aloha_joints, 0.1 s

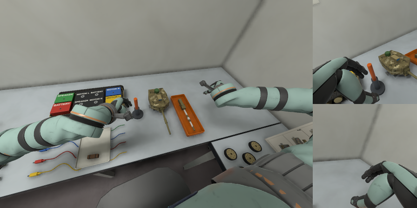R joints -13 100 6 138 57 -102 172, 417 -461 949, 52 -9 -85, 27 -92 27, 45, tips 13 11 104, 18 68 106, 3 68 105. L joints 69 37 -58 131 64 -102 131, 417 -42 951, 2 -46 -89, -99 10 -8, 47, tips 13 -10 104, 17 -69 106, 3 -69 105. Torso joints 207. Base. Head -22 43. Camera 156 -33 1321, 55 -27 -79, -37 -93 6
[1.204, 0.638, -1.006, 2.290, 1.112, -1.783, 2.283, 0.58, 0.013, -0.010, 0.104, 0.017, -0.069, 0.106, 0.003, -0.069, 0.105, -0.225, 1.739, 0.097, 2.409, 0.995, -1.781, 3.005, 0.55, 0.013, 0.011, 0.104, 0.018, 0.068, 0.106, 0.003, 0.068, 0.105, 0.207, 0.000, 0.000, 0.000, -0.383, 0.750]

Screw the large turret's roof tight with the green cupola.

[1.214, 0.644, -1.016, 2.288, 1.110, -1.773, 2.288, 0.58, 0.013, -0.009, 0.104, 0.017, -0.068, 0.106, 0.003, -0.068, 0.105, -0.300, 1.737, 0.167, 2.406, 0.987, -1.768, 2.999, 0.56, 0.012, 0.010, 0.104, 0.018, 0.068, 0.106, 0.003, 0.068, 0.105, 0.207, 0.000, 0.000, 0.000, -0.382, 0.750]
